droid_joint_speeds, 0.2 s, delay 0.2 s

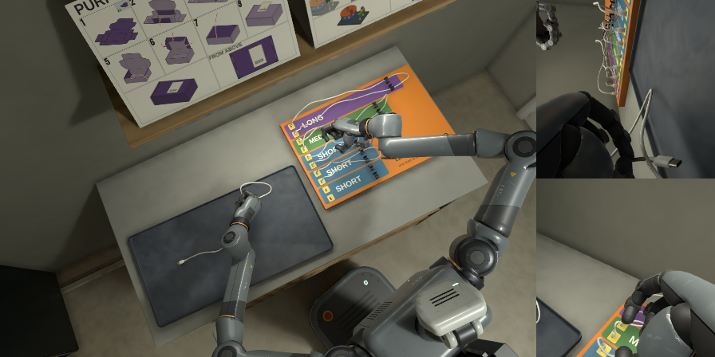R joints 93 91 -108 120 80 -19 64, 594 -217 179, -1 50 -87, 100 3 0, 13, tips 17 26 107, 26 67 109, 6 44 75, -13 40 67. L joints 55 62 -82 94 14 1 3, 671 115 68, 76 -8 -65, 2 99 -10, 0, tips 18 -38 108, 24 -50 109, 6 -45 63, -14 -43 56. Torso joints 650. Base. Camera 286 218 1508, 25 -14 -96, -63 -77 -5

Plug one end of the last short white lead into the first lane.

[0.00, 0.00, 0.00, 0.00, -0.01, 0.00, 0.01, 0.86, 0.000, 0.000, 0.000, 0.000, 0.000, 0.000, 0.000, 0.000, 0.000, 0.000, 0.000, 0.000, -0.32, 0.03, 0.33, -0.10, -0.15, 0.52, -0.32, 1.00, 0.000, 0.000, 0.000, 0.000, 0.000, 0.000, 0.000, 0.000, 0.000, 0.000, 0.000, 0.000, 0.000, 0.000, 0.000, 0.00]
